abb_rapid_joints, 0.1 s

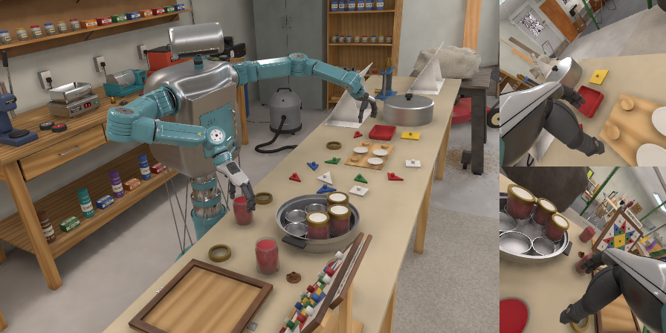R joints 115 64 -123 120 50 -64 86, 500 -320 150, -1 0 -100, 96 -28 -1, 88, tips 15 -5 125, 24 98 125, 6 99 126. L joints 100 61 -105 68 58 -75 91, 556 584 149, 1 0 -100, -26 -97 0, 80, tips 15 1 124, 24 -94 126, 7 -95 126. Torso joints 302. Base. Camera 1233 -1162 818, -57 70 -44, 80 60 -8
T_ROB_R: MoveAbsJ [115.4,64.1,-122.9,119.9,49.6,-63.8,85.6], vmax, fine, tool0;
T_ROB_R: g_MoveTo 88.1;
T_ROB_R: Set_thumb [15.0,-4.7,124.5];
T_ROB_R: Set_index [23.8,98.2,125.5];
T_ROB_R: Set_middle [6.4,98.7,125.7];
T_ROB_L: MoveAbsJ [99.6,60.8,-105.3,68.1,58.2,-75.0,90.7], vmax, fine, tool0;
T_ROB_L: g_MoveTo 80.4;
T_ROB_L: Set_thumb [15.4,0.9,124.5];
T_ROB_L: Set_index [23.7,-94.4,125.5];
T_ROB_L: Set_middle [6.5,-94.6,125.8];
Set_torso [302.2];
Set_base [0.0,0.0,0.0];

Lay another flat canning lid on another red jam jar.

T_ROB_R: MoveAbsJ [115.5,64.1,-122.9,120.1,49.6,-63.9,85.6], vmax, fine, tool0;
T_ROB_R: g_MoveTo 88.2;
T_ROB_R: Set_index [23.9,98.1,125.5];
T_ROB_R: Set_middle [6.4,98.5,125.7];
T_ROB_L: MoveAbsJ [99.6,60.9,-105.3,68.3,58.2,-75.0,90.8], vmax, fine, tool0;
T_ROB_L: g_MoveTo 80.7;
T_ROB_L: Set_thumb [15.5,1.1,124.4];
T_ROB_L: Set_index [23.6,-94.6,125.5];
T_ROB_L: Set_middle [6.5,-94.0,125.8];
Set_base [12.2,1.1,-5.1];
